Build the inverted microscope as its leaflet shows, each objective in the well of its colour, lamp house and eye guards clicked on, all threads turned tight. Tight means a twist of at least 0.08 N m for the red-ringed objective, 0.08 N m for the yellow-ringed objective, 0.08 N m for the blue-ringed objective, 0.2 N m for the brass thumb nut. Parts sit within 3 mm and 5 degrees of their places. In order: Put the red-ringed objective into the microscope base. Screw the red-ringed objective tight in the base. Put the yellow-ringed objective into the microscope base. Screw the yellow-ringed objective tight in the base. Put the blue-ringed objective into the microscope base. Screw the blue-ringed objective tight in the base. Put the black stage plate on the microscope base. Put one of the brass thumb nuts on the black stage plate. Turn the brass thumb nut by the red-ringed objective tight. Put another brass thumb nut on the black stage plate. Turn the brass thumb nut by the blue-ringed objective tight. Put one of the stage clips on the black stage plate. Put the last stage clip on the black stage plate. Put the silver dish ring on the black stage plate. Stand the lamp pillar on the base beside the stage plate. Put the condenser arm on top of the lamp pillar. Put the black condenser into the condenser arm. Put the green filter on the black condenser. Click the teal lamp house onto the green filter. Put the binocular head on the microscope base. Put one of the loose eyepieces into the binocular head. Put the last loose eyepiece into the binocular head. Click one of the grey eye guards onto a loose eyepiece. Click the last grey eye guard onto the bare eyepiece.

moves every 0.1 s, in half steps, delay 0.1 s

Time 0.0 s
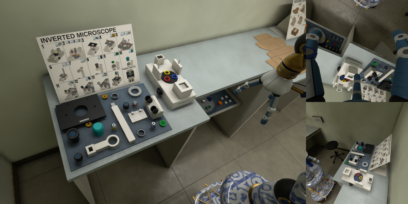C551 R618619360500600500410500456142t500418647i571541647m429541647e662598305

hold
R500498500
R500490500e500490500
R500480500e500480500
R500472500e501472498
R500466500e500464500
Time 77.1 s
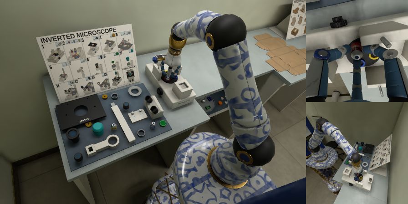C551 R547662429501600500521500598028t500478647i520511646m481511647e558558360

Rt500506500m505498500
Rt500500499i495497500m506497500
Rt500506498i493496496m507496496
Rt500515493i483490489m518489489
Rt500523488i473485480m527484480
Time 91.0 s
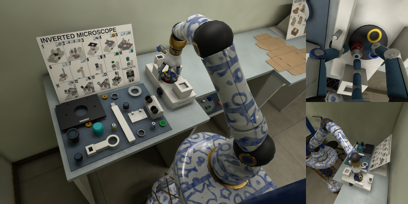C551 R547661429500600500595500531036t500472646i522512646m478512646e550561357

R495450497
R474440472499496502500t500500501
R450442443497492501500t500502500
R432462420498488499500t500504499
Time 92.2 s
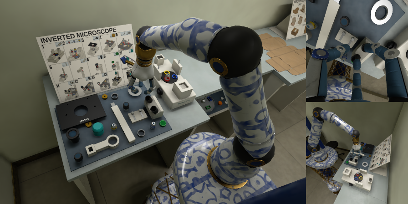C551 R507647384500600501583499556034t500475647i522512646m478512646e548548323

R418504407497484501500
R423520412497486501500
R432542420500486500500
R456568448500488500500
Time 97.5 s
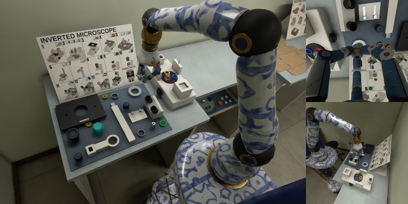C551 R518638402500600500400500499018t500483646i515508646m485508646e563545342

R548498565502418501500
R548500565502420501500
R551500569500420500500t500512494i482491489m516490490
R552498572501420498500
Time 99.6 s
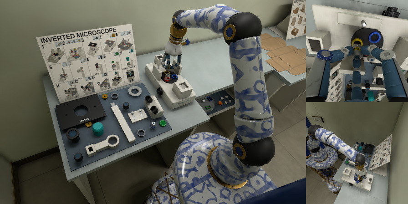C551 R547656442500600500509500400018t500483646i515508646m485508645e574560372

R503514499
R500514500
R500514500500508500500
R500508500500550500500
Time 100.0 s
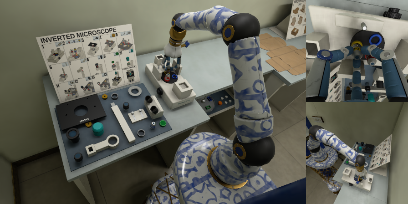C551 R547659442501600500509500400018t500483646i515508646m485508645e574562373

R500502500500594500500
R500502500500612500500e468502489
R502502501500616500500
R502502501501618498500
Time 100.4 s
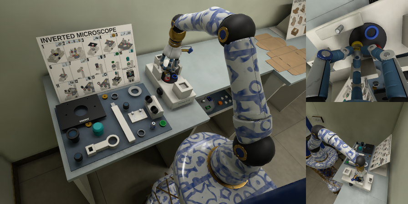C551 R547660441500600500443500418018t500483645i515508646m485508645e568562371

R500502500501618498500
R500502500500616500500
R502502501502616501500
R502502501500616500500e468510489
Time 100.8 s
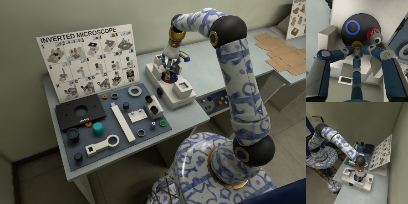C551 R547660441501600500400501494018t500483645i515508646m485508645e562563369

R502502501500618500500
R502502501500618500500
R502502501500616500500
R502502501500616500500
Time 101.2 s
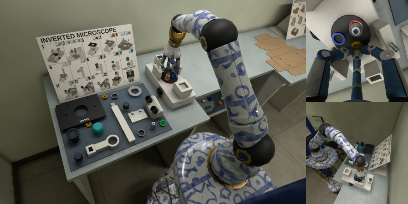C551 R547660441501600500433500574018t500483645i515508646m485508645e556565367

R502502501500618500500e468514489
R502502501501618498500
R502502501501616498500
R502502501502616501500
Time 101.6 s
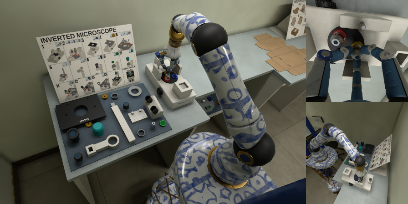C551 R547660441501600500516500599018t500483646i515508646m485508645e550568365

R502502501502616501500
R502502501500616500500m516492491e472524493
R502502501500616500500
R502502501501618498500
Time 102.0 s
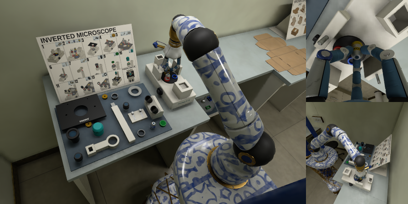C551 R547660441500600500587500549018t500483646i515508645m485508645e544572363

R502502501500618500500
R502502501500616500500e476526495
R502502501500616500500
R502502501500616500500
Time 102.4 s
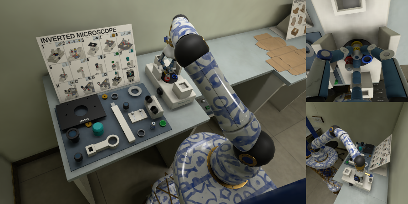C551 R547660441500600500593500463018t500483646i515508645m485508645e539577362

R502502501500608500500
R502502501501568498500
hold
hold
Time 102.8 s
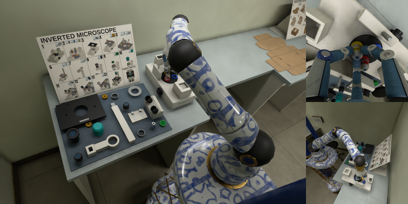C551 R547660441501600501553500415018t500483645i515508645m485508645e537580362

hold
Rt500506497i491495495m508495496
Rt500499500i499500500m501500500
Ri501500500m499500500
Rt500498500i501501500m499501500
Rt500498500i502501500m499501500
Rt500497500i503501500m498501500
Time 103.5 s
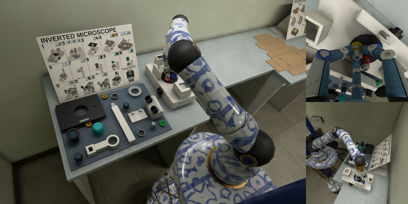C551 R547660442501600501552500415022t500481646i516509646m482509646e537580362

Ri503501500m498502500
Ri502501500
Rt500499500
Rt500498500i502502500
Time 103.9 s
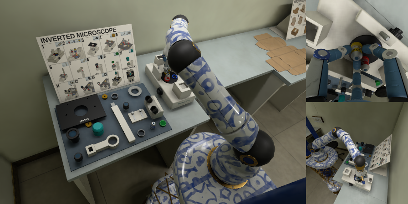C551 R547660442501600501553500415028t500478646i519510646m480511646e537580362

R500498500499476502500t500498501i502502501m499501501e500500500
R501494498499432502500
R501494498500402500500t500499501
R501494498500392500500m499501500
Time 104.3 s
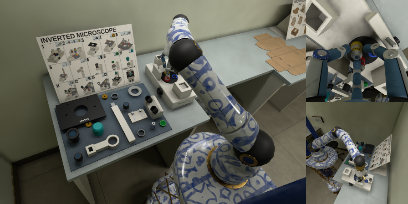C551 R547659441500600501584500446032t500476647i521512647m479512647e539577362

R500494500500392500500
R500498500500392500500e516482503
R500500500500392500500
R498500499500392500500
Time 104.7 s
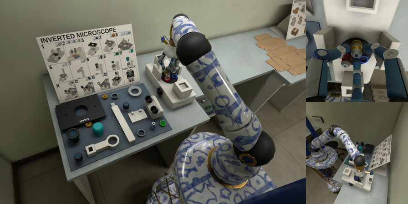C551 R547659441500600501597500526033t500476647i521512647m479512647e543573363

R500498500500392500500
R500498500500392500500
R500500500500392500500e520486505
R502500501500392500500
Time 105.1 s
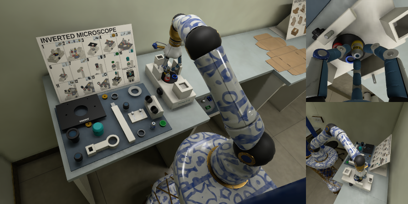C551 R547659441500600501545499589033t500476647i521512647m479512647e549568364

R500498500500392500500
R500498500500394500500
R500500500500394500500
R500500500500392500500
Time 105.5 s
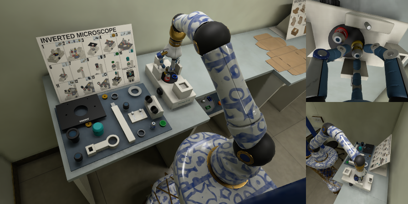C551 R547659441500600501465500594033t500476647i521512647m479512647e555565366

R500500500500392500500e520492505
R500500500501392498500
R500500500501392498500
R502498501500392500500
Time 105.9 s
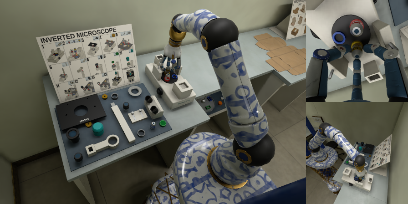C551 R547659441501600501411500546033t500476647i521512647m479512647e558564367

R502498501498392499500
R500500500498392499500
R499502497500392500500
R501502498500394500500e520496505
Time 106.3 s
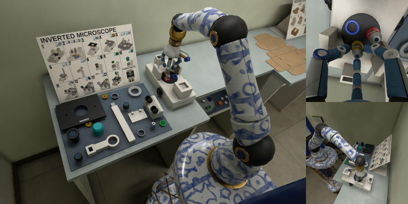C551 R547659441501600500410501456033t500476647i521512647m479512647e566562370

R500502500500394500500
R499504502500392500500
R500504500500416500500
R501502498500462500500
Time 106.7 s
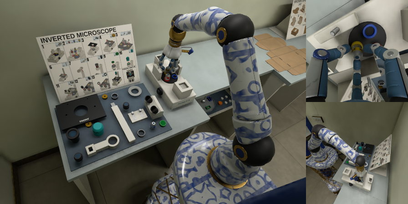C551 R547660441501600500465501406033t500476647i521512647m479512647e571562372

R500500500500492500500
hold
hold
hold
Rt500503500i497499500m502499500
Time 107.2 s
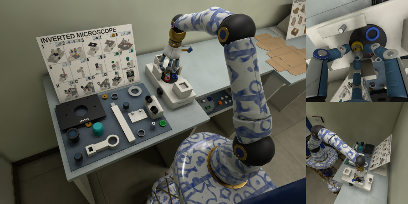C551 R547660441501600500468501405033t500476647i521512647m479512647e571562372

Rt500509500i492496500m507496500
Rt500505500i497498500m504498500
Rt500506498i493496497m507496497
Rt500510495i487492493m513492493
Rt500513493i484490491m516490491
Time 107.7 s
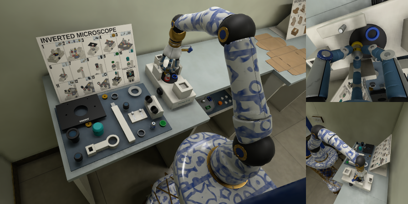C551 R547660441501600500468501405020t500483646i515509646m484509646e571562372

R501498498500508500500
R501498498500546500500
R498496499500588500500i485492492
R498496499500608500500t500513494m516491491e470502488
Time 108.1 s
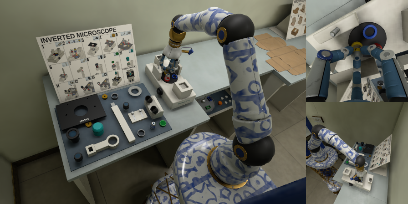C551 R547660441501600500437501422018t500483646i515508646m484509645e569562371

R500498500500612500500t500514493i483491490m517491490
R500498500500610500500m517490491
R500496500500610500500
R500498500500612500500
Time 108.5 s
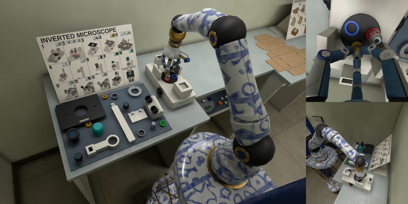C551 R547660441500600500400500496018t500483646i515508646m485509646e563563369

R500498500500612500500e469508487
R501498498500610500500
R500498500500610500500
R500498500500610500500
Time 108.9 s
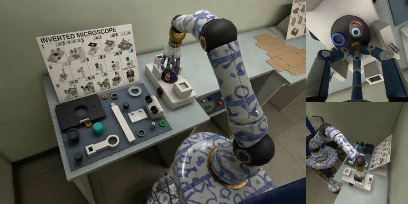C551 R547660441500600500432500573018t500483646i515508646m485509646e557565367

R500498500501610498500
R501498498500612500500
R503498499500612500500e471516491
R503498499500610500500
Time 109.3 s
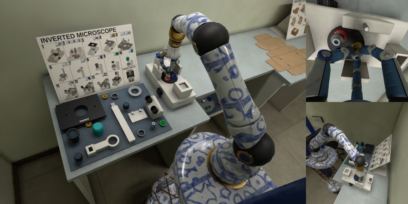C551 R547660441500600500510500599018t500483646i515508646m485509646e551568365

R503498499500610500500
R503498499500610500500
R501498498500610500500
R503498499500612500500e473522491
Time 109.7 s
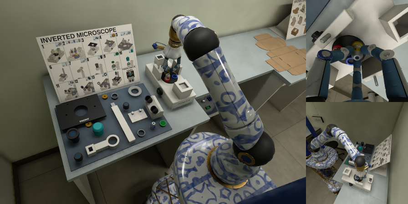C551 R547660441500600500581500558018t500483646i515508646m485509646e546571364

R503498499500612500500
R501498498500610500500
R503498499500610500500
R501498498500612500500
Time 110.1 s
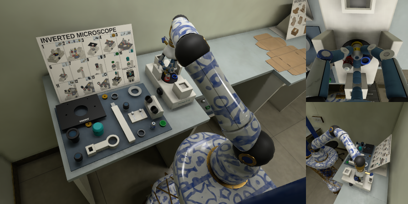C551 R547660441500600500597500477018t500483646i515508646m485509646e541576363

R501498498500612500500e478524496
R503498499500610500500i482492490m515489490
R501498498498602499500
R501498498500564500500
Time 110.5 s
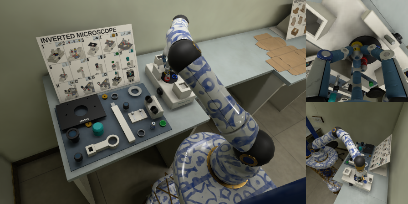C551 R547660441500600500556500417018t500483646i515508646m485508646e538579362

R501498498500522500500
hold
hold
Rt500511495i487494493m512492493
Rt500504499i495498498m504497498
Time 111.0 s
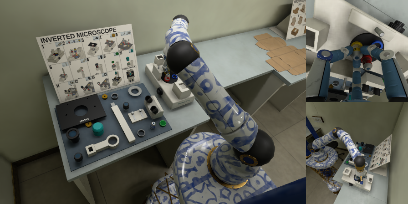C551 R547660441500600500539500408020t500482647i515508646m484508646e537581362

Rt500499500i501500500m499500500
Rt500499500i501501500m499501500
Rt500498499i502501500m499501500
Ri502501500m498501500
Rt500497500i503502500m497502500
Rt500497500
Rt500498500
Rt500498500i502502500m499501500
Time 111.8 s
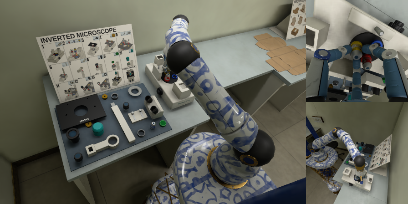C551 R547660441500600500540500408028t500477646i519510646m480510646e537581362

R500498500500492500500m499501500
R500496500500452500500e503494499
R500496500500410500500m499501500
R500496500500394500500
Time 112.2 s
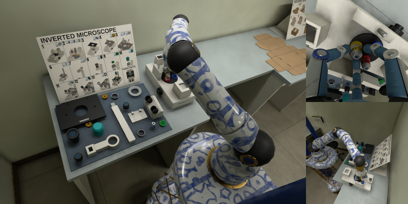C551 R547659441500600500562500421031t500476646i521512646m479511646e538579362

R502496501500390500500
R502498501500390500500e517480502
R500498500500390500500
R500498500500390500500
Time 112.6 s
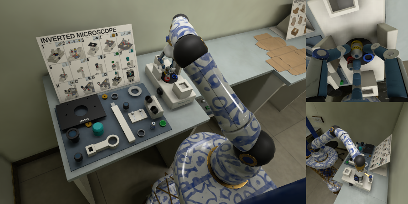C551 R547659441501600500600499494032t500476646i521512646m479512646e542574363

R500500500500388500500
R500500500500388500500e521484503
R500498500500390500500
R500500500500390500500
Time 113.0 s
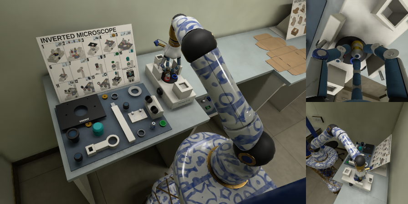C551 R547659441501600500570499571032t500476646i521512646m479512646e547570364

R500500500500390500500
R500498500500390500500
R500498500500390500500e521488508
R500500500498390499500
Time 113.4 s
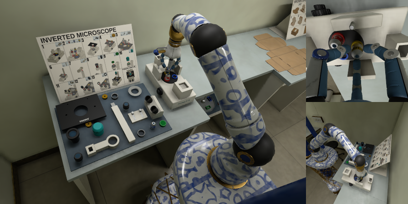C551 R547659441500600501493499600032t500476646i521512646m479512646e553566365

R500500500498390499500
R500500500500390500500
R501498498500390500500
R501500498500390500500
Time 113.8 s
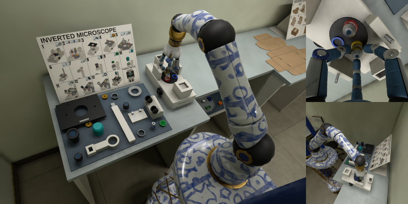C551 R547659441501600501420500560032t500476646i521512646m479512646e559564367

R500500500500390500500e521494508
R500498500498390499500
R500498500500390500500
R502502501500390500500
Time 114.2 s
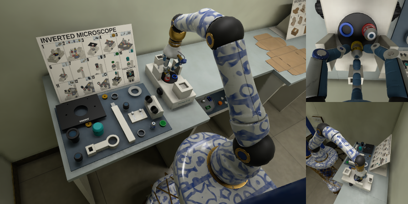C551 R547659441501600500401501490032t500476646i521512646m479512646e563563369

R500502500500388500500
R498504499500388500500
R500504500500398500500e518498509
R500502500500438500500
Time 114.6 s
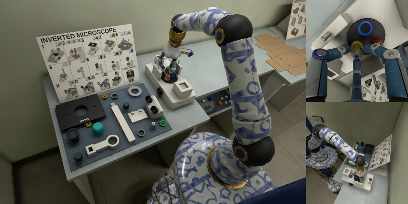C551 R547660441500600500451501413032t500476646i521512646m479512646e570562371

R500502500500480500500
R501500498
R500498500500500500500
R500498500
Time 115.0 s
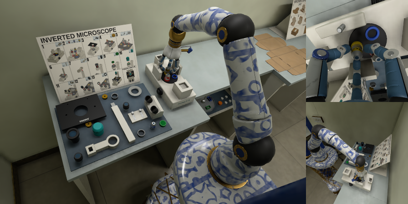C551 R547660441500600500467501405032t500476646i521512646m479512646e570562372

Rt500502500i499499500m502500500
Rt500507500i494497500m506497500
R500500500t500511500i491495500m510495500
Rt500501500i498499500m502499500
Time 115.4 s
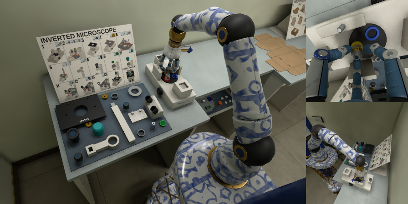C551 R547660441500600500468501405026t500480646i518510646m481511646e570561372

Rt500504497i493496496m507496496
Rt500509494i487492492m513492492
R500500500500508500500t500514493i483490490m517490490
R500498500500548500500i485491491m515491491
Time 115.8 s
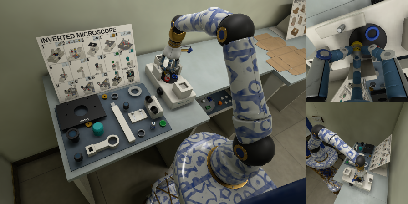C551 R547660441501600500465501406019t500482645i515508645m485509645e570562372

R500496500500590500500
R500496500500608500500
R500496500500610500500
R500496500500610500500e470506488
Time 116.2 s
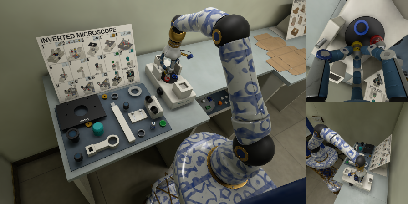C551 R547660441500600500410500456018t500483645i515508645m485509645e565562370

R500498500500610500500
R500498500500612500500
R500496500500612500500
R500496500500610500500
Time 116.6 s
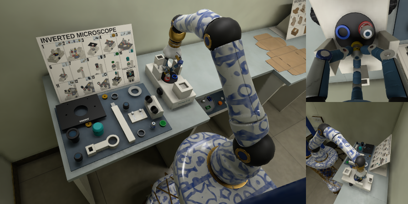C551 R547660441500600500408500539018t500483645i515508645m485509645e559564368

R501498498500610500500e470510488
R501498498500612500500
R500498500500612500500
R500498500500610500500
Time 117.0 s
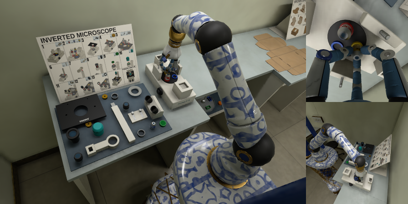C551 R547660441500600500470500595018t500483645i515508645m485509645e553567366

R500498500501610498500
R500498500501610498500e471516491
R500498500500610500500
R500498500502612501500
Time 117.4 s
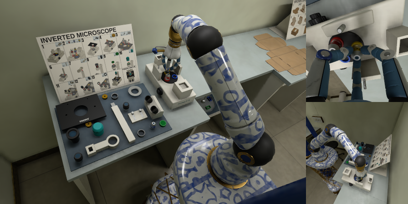C551 R547660441501600500551500586018t500483645i515508645m485509645e548570365

R500498500502612501500e474518490
R500498500500610500500i485493491m514490491
R500498500500610500500
R500498500500610500500
